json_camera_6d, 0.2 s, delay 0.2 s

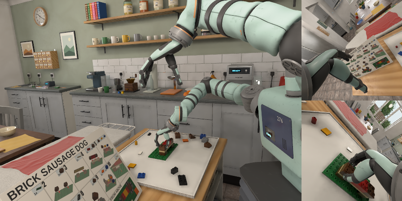R 61 235 1102, 5 98 20, -89 -5 45, 26, tips 12 19 104, 20 58 105, 5 58 105. L 30 -49 594, 5 97 22, 100 -5 -4, 81, tips 13 10 103, 18 -89 104, 3 -90 105. Base. Camera 1385, -6 -97 -22
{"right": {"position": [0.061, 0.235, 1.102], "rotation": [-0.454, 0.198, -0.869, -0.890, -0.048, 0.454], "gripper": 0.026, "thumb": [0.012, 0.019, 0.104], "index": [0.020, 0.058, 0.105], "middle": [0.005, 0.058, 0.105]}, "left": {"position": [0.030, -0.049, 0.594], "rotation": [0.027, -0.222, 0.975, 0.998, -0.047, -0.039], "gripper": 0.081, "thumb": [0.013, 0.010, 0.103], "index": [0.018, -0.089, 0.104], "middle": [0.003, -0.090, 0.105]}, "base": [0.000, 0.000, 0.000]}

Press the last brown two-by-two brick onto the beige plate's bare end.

{"right": {"position": [0.062, 0.245, 1.104], "rotation": [-0.455, 0.198, -0.868, -0.889, -0.044, 0.456], "gripper": 0.012, "thumb": [0.014, 0.036, 0.100], "index": [0.019, 0.049, 0.103], "middle": [0.005, 0.050, 0.102]}, "left": {"position": [0.029, -0.049, 0.594], "rotation": [0.027, -0.221, 0.975, 0.998, -0.049, -0.039], "gripper": 0.081, "thumb": [0.013, 0.010, 0.103], "index": [0.018, -0.089, 0.104], "middle": [0.003, -0.090, 0.105]}, "base": [0.000, 0.000, 0.000]}
